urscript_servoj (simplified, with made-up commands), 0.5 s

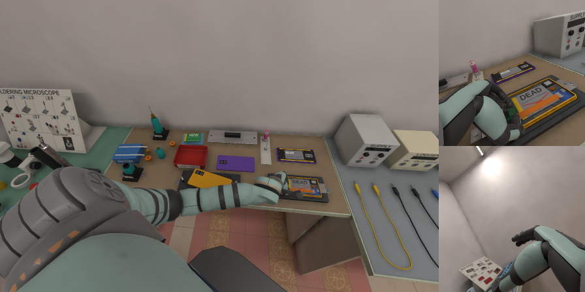R joints -35 14 -3 112 43 52 19, 296 -394 159, 100 5 8, 2 -93 36, 81, tips 13 -10 103, 18 89 104, 3 90 105. L joints 22 18 -42 96 11 -72 115, 490 57 35, 25 -47 -85, -88 -48 0, 6, tips 14 -26 91, 15 -53 91, 5 -37 63. Torso joints 284. Base. Head 37 45. Camera 98 48 659, 50 42 -76, 60 -80 -5
right: servoj([-0.6065, 0.2400, -0.0500, 1.9557, 0.7470, 0.9107, 0.3316])
right: rq_move(0)
right: set_thumb([0.013, -0.010, 0.103])
right: set_index([0.018, 0.089, 0.104])
right: set_middle([0.003, 0.090, 0.105])
left: servoj([0.3847, 0.3185, -0.7267, 1.6706, 0.1906, -1.2514, 2.0062])
left: rq_move(235)
left: set_thumb([0.014, -0.026, 0.091])
left: set_index([0.015, -0.053, 0.091])
left: set_middle([0.005, -0.037, 0.063])
set_torso([0.284])
set_base([0.000, 0.000, 0.0000])
set_head([0.6455, 0.7939])

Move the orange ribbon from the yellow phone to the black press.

left: servoj([0.3839, 0.3162, -0.7333, 1.6479, 0.1743, -1.2294, 2.0152])
left: set_middle([0.005, -0.036, 0.062])
set_base([0.000, 0.000, -0.0003])
set_head([0.6437, 0.7934])
